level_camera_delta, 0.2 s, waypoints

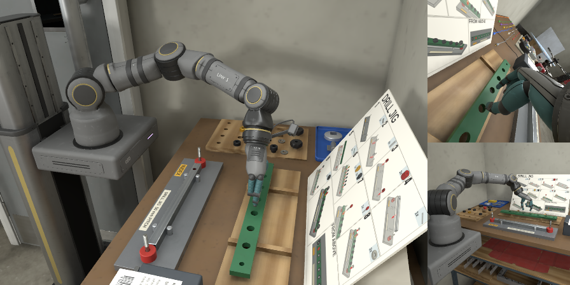R 81 472 612, 0 100 0, -27 0 -96, 23, tips 13 15 104, 13 64 106, 5 37 63. Base. Camera 534, -2 48 88, 100 4 0

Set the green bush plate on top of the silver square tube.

R498523501500500500501t500500500i500500499m500500500 B501500500
